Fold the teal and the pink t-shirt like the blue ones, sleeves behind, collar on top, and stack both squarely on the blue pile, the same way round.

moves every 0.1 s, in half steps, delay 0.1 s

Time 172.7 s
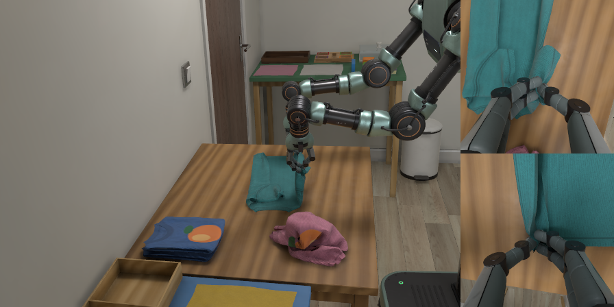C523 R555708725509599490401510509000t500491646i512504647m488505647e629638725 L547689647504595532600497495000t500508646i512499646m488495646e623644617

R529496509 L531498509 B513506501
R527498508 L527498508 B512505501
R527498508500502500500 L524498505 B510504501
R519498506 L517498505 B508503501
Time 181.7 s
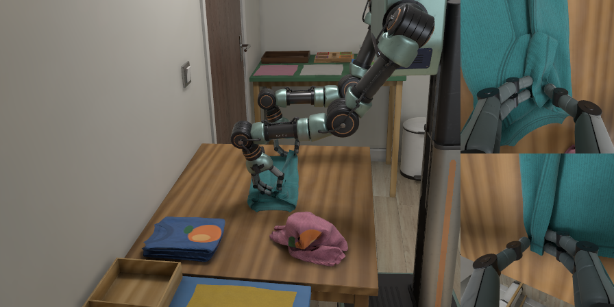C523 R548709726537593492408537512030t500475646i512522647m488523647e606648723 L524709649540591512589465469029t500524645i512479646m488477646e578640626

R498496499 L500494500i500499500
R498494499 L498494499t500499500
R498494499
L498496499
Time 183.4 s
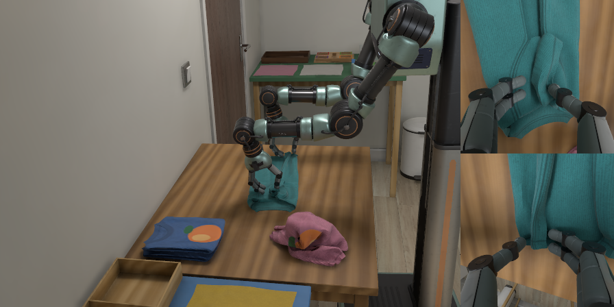C523 R543709727524597492404525512033t500475646i512524646m488524646e609649723 L520707650527595514594477473033t500525646i512475646m488475647e582643626

R484500504502502520500 L489498503501494519500
R487502502502500520500 L486498504501494519500
R487500502502500520500 L487498502501494517500
R487500502502500520500 L485500500503492518500
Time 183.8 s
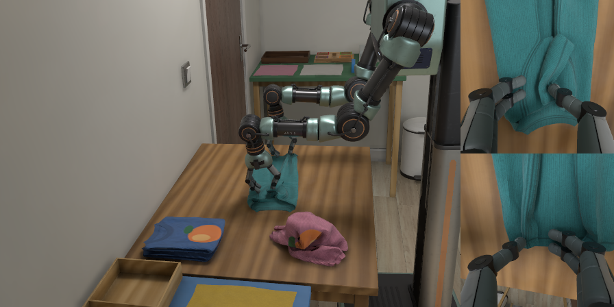C523 R540710728511599494401511513033t500475646i512524646m488524646e613650723 L517707651514598515597490477033t500525646i512475646m488475647e587645627

R487500502503502518500 L484500499503492518500
R485500502503502518500 L481500501503492518500
R485500502503500518500 L479500502501494517500
R485498502502500520500 L479500502501494517500
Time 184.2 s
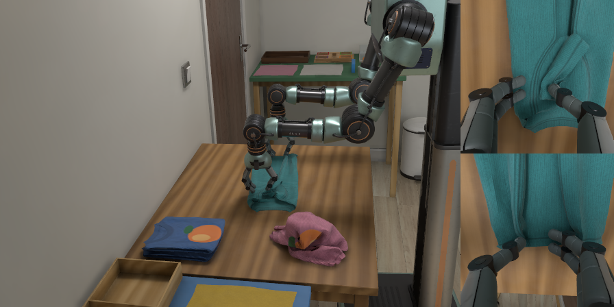C523 R536710728498600495401499514033t500475646i512524646m488524646e616651722 L512708651501598517598502482033t500525646i512475646m488475647e590647627

R482498503502500520500 L477498501504492516500
R478498504503502518500 L472496502504492514500
R476496503502502515500 L468496503502494513500
R478494504502500515500 L466496502500494513500
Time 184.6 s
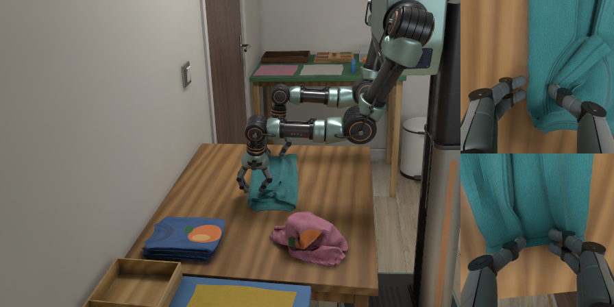C523 R532710729486599497402487514033t500475646i512524646m488524646e619652721 L507707651491598519598512487033t500525646i512475646m488475647e591647626

R484490504502500513500 L472492502501494511500
R491480503502500509500 L479480500502496509500
R494470505 L484470497500498506500
R498464506 L489464495499500504500
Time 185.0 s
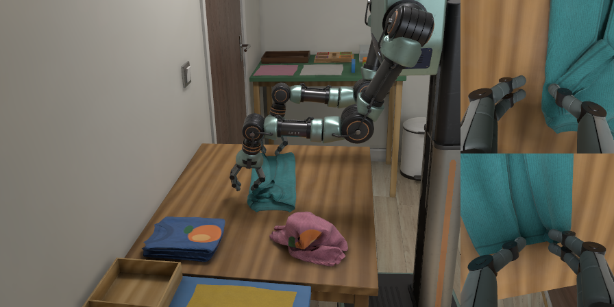C523 R528706730479598498403480514033t500475646i512524646m488524646e619652721 L500704651483597519598519490033t500525646i512475646m488475647e589646626

R498462506 L493462494
R501466504 L497464495499500502500
R501470504 L500468494
R503474503 L499474496499500502500
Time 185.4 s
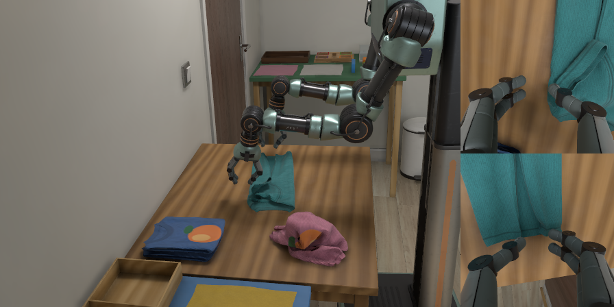C523 R528700731479598498403480514033t500475646i512524646m488524646e618652722 L499697650482597518597520490033t500525646i512475646m488475647e588646626

R501480502 L501480496
R502488501
hold
hold
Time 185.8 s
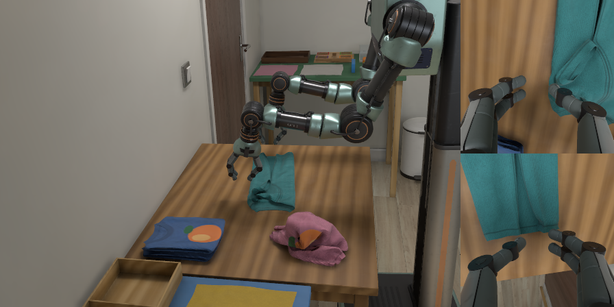C523 R528697731479598498403480514033t500475646i512524646m488524646e618652722 L499695650482597518597520490033t500525646i512475646m488475647e588646626

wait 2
B499500500
B489501500
B474502500
L507494498 B461503500
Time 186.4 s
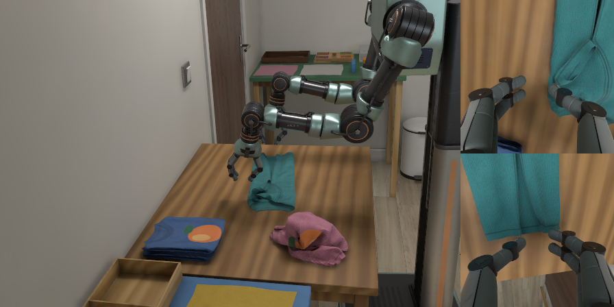C523 R529698731480598497403480514033t500475646i512524646m488524646e619652721 L500696650482597518597520490033t500525646i512475646m488475647e589646626

B459503500
B469503500
B486501500
hold
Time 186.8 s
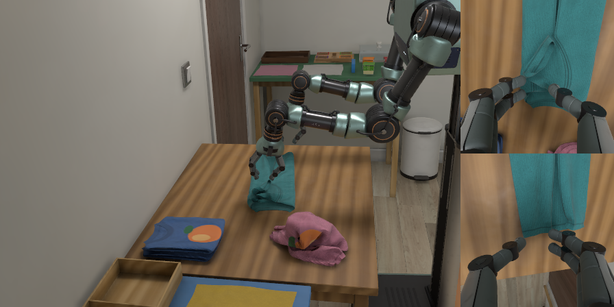C523 R547696727478598498403478514033t500475646i512524646m488524646e635652718 L519693646480596518597522490033t500525646i512475646m488475647e605646623

hold
hold
hold
hold
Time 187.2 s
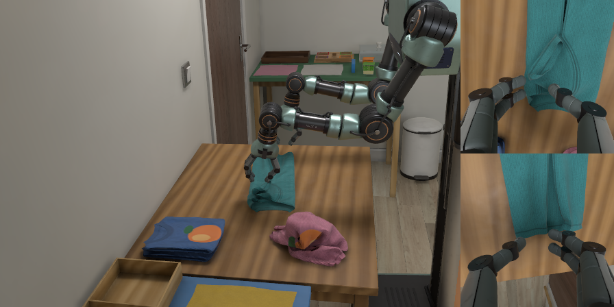C523 R542698728480598497403480514033t500475646i512524646m488524646e634652718 L514696647482597518597520490033t500525646i512475646m488475647e604646623

hold
hold
hold
hold
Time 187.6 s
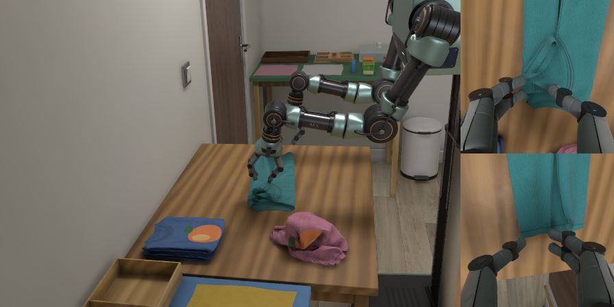C523 R544697727479598498403480514033t500475646i512524646m488524646e634652718 L515695646482597518597520490033t500525646i512475646m488475647e604646623

R501498498t500501500 L502498501t500499500m500501500
R503496490496500499500t500505500i500496500m500496500 L507496506502500499500t500495500i500504500m500505500
R499496483492498498500 L506496514
R491498474489498497500t500505500i500495500m500496500 L501498523503502497500t500495500i500504500m500505500
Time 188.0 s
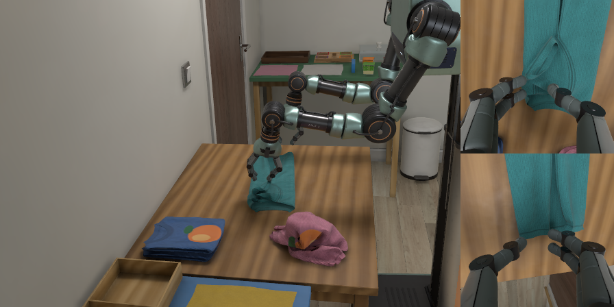C523 R543697726480598495403481514027t500478646i512522646m488522646e633651718 L516695648482597519597520490026t500522646i512478646m488479647e604646623

R486500469485498495500t500505500i500495500m500496500 L500500529506502495500t500495500i500504500m500505500
R485500460481498494500t500505500i500496500m500496500 L500502534509502492500t500495500i500504500m500505500
R484498457478498496500t500505500i500495500m500496500 L502502536509500492500t500495500i500504500m500505500
R484498456478498496500t500505500i500495500m500496500 L502500536509502492500t500495500i500504500m500505500
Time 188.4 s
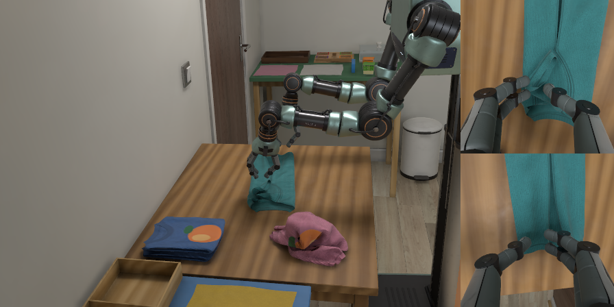C523 R540697718484597483402486515016t500484646i512517646m488518646e628650718 L515696654487596524598516490016t500516646i512482646m488484647e601644626

R486498458479496494500t500505500m500496500 L504502537508502494500t500495500i500504500m500505500
R487498459477496493500i500495500m500496500 L502502534508502494500i500504500m500505500
R487498459477498493500i500496500m500496500 L502504534509502492500i500505500
R487500461478498496500i500499500m500500501 L500504534509502492500
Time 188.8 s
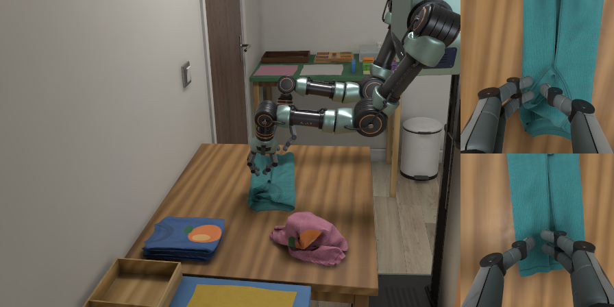C523 R537697709489594467401494514007t500488645i512512647m488513646e623648719 L515696662492595530599511489006t500512646i512487646m488489647e598641628

R487500459478496496500t500504498i500498499m500498499 L502506534509500492500t500496499i500502499m500502499
R489500459476496495500t500501500i500499500m500497500 L505506533509500492500t500499500i500502500m500501500
R491498462477498493500t500502499i500498499m500498499 L503506530508502494500m500500501
R491500462479498494500t500504499i500496499m500496499 L503508530508502494500t500502500m500499500
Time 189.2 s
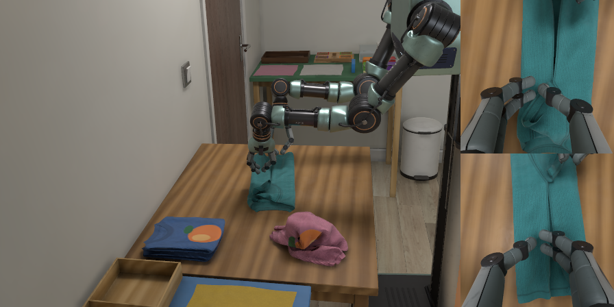C523 R535697700494588453401500513003t500490645i512510646m488511646e618646720 L515698669498594535599506489003t500510645i512489646m488490647e594639630

R489504459481496494500t500499500i500500501m500499500 L503510532508502494500
R492512458485496495500t500498501 L505514533504502493500t500501500
R491518460489496497500 L503516530504502495500
R493528460489496497500 L506524529504502495500
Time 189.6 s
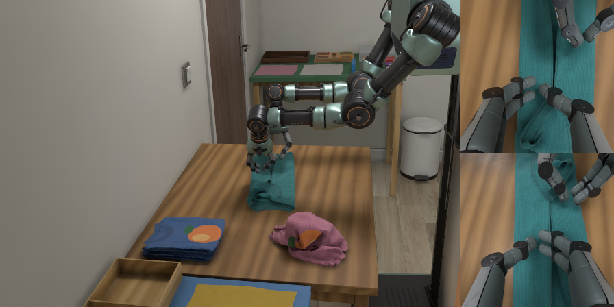C523 R533700691499582443401506510003t500490645i512510647m488510646e613643720 L516701676503592539599502488004t500511645i512490646m488490646e590635632

R493532469489496497500 L504528522504502495500
R498534479492498498500 L502530513
R500534485 L503532503
R500530492498500501500 L504530499
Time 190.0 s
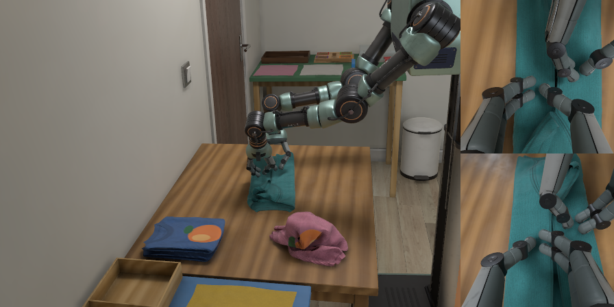C523 R531707686502579438401509507004t500490645i512510647m488510646e608641720 L516708679506591540599500487004t500511645i512490646m488490646e586631632

R503522497 L502520499
R502510501500500500500 L502510499
R502502501
Lm500500501
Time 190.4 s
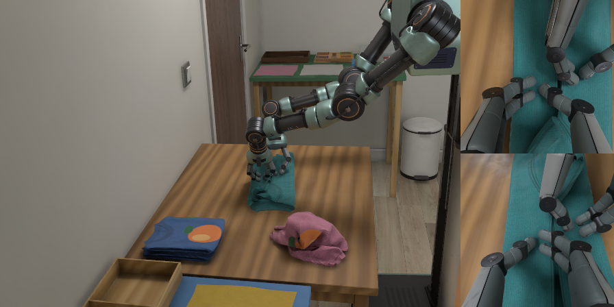C523 R531710686502578438401508507004t500489645i512510647m488510646e606639720 L516711679505591540599500487004t500511645i512490646m488490646e584630632

hold
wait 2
R504498499
R509498498 Lm500499501
R511498499
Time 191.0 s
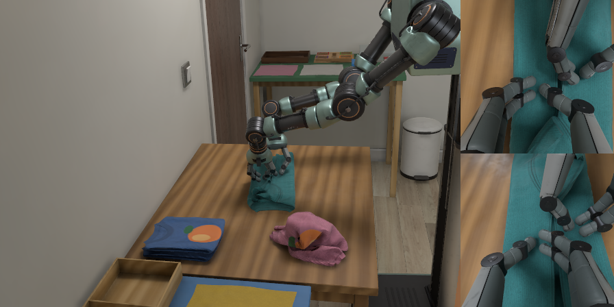C523 R532711686502578438401508507004t500489645i512510647m488510646e607640720 L516711679505591540599500487004t500511645i512490646m488491646e584630632

R509498498
R509498498
R509498498m500500501
R509498498
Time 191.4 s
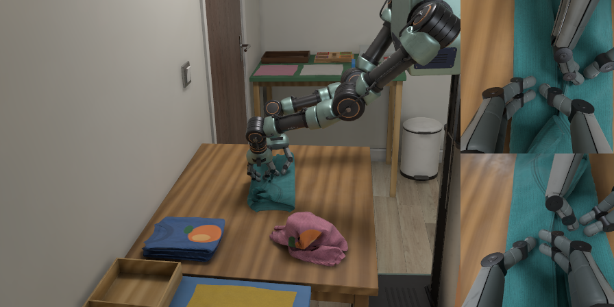C523 R534711685502578438401508507004t500489645i512510647m488510646e609641720 L516711679505591540599500487004t500511645i512490646m488491647e584630632

R509498497
R509498497 Lm500498500
R509498498
R509498498 Lm500498501
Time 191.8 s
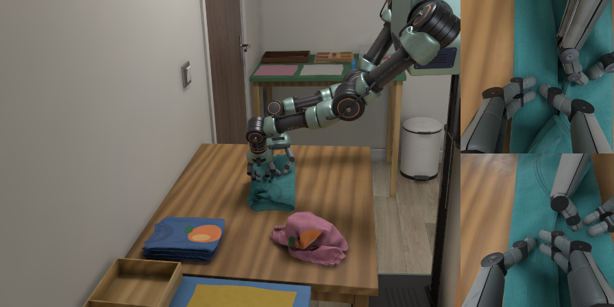C523 R535711685502578438401508507004t500489645i512510647m488511647e611642719 L516711679505591540599500487004t500511645i512490646m488490646e584630632

R509498498m500499499
hold
R504498499
Lm500498501
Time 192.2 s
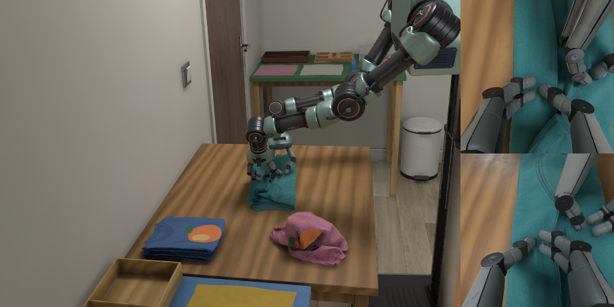C523 R536711685502578438401508507003t500489645i512510647m488510646e612643719 L516711679505591540599500487004t500511645i512490646m488490647e584630632

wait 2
R504498499
R507498498 L504502499
R509500498
R509500498
R509498498
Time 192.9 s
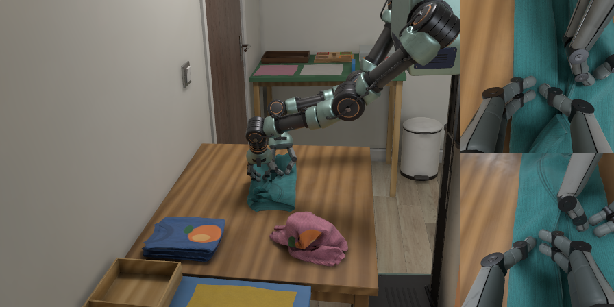C523 R537711685502578438401508507004t500489645i512510647m488510646e613644719 L516711679505591540599501487004t500511645i512490646m488490646e584630632

R509498498
R509498498 Lm500497501
R509498498
R509498498
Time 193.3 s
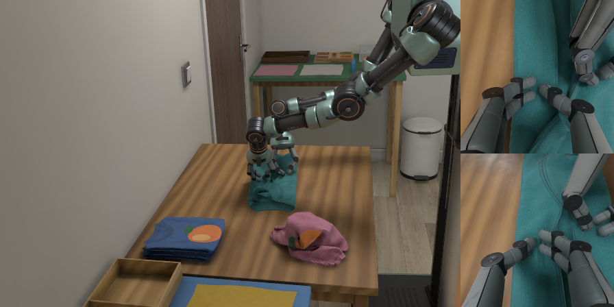C523 R538711685502578438401508507004t500489645i512510647m488510647e615645718 L516711679505591540599501487004t500511645i512490646m488490646e584630632

R509498498
R509498498
R509498498 Lm500497502
R509500498
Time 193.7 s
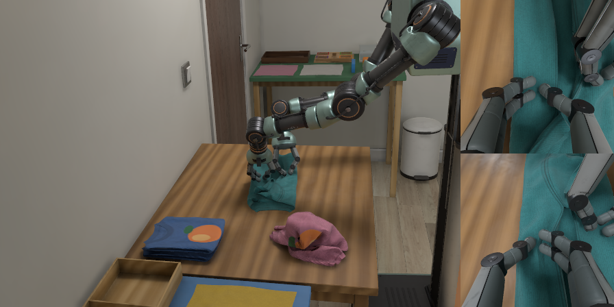C523 R540710685502578438401508507004t500489645i512510647m488510647e616645718 L516711679505591540599501487004t500511645i512490646m488490646e584630632

R509500498
R509498498
R509498498
hold
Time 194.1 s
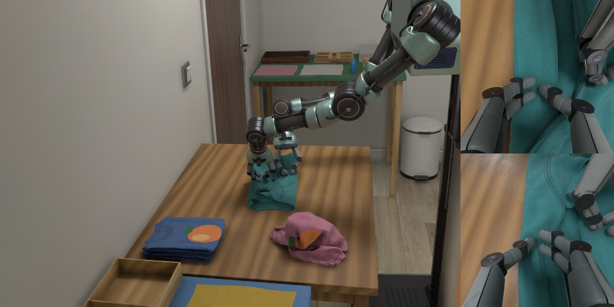C523 R542711684502578438401508507004t500489645i512510647m488510647e618646717 L516711679505591540599501487004t500511645i512490646m488490646e584630632

Lm500496502
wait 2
R501488504t500505500i500494499m500495500 L502492499t500495500i500505500m500504500
R500476508 L502480499m500505500
R499464516498500501500t500505500i500494500m500495500 L501466496m500506500
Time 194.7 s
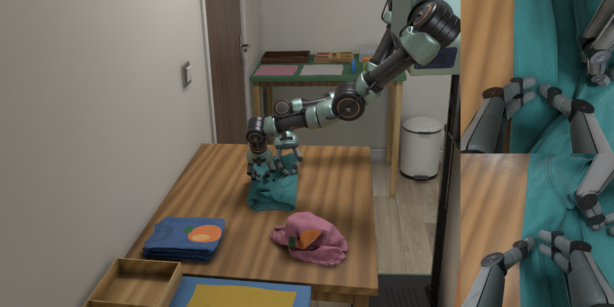C523 R542709685502578438401508507000t500491645i512508647m488508647e619646717 L516710679505591540599500487001t500509645i512492647m488491647e585630632

R498458520t500505500i500495500m500495500 L500458494t500495500i500505500m500506500
R493454529504500501500t500505500i500495500m500495500 L497452491501500502500t500495500i500505500m500506500
R490452534510502501500t500502499i500498499m500499499 L491452487501498504500t500495500i500505500
R484454539515502500500t500511495i500491496m500491496 L484454478500496506500t500494497i500505498m500506497
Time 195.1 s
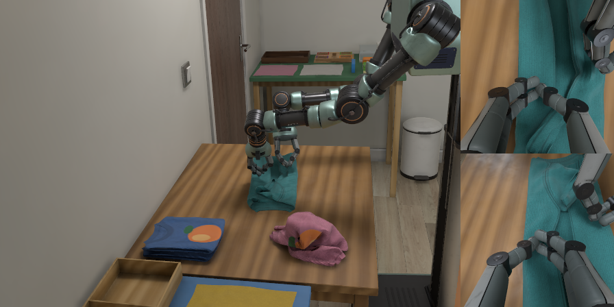C523 R540701690501579439401507507000t500495646i512504648m488504647e619647720 L515702678504591541599501487000t500505646i512496647m488496648e588633631

R483458541516502501500t500500499i500500499m500500499 L477456472502496509500t500500499i500500499m500499499
R478460544518502501500m500499500 L472460467502496509500m500499499
R479464542518502501500m500501500 L469464464502496509500
R477468541516502503500t500504498i500497499m500497499 L463468462502496509500t500498499i500501499m500501499
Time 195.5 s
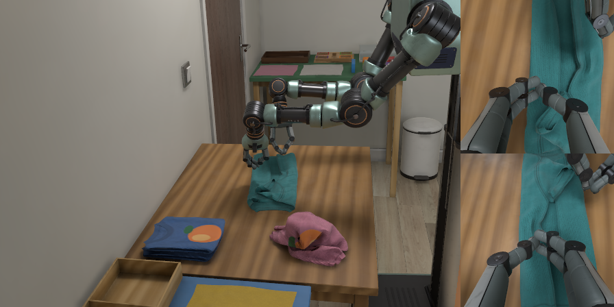C523 R536693699500586449401505510000t500494646i512504647m488504647e615645721 L509694672498591541599507490000t500506646i512496647m488496647e588635628

R477472541516502503500t500503499i500498499m500498499 L462472459502498509500
R478478539515502500500t500502499 L462476459502498509500m500502499
R476480539514502502500 L461480457502496507500t500498499i500502499
R476486539512502502500 L459482456500496506500
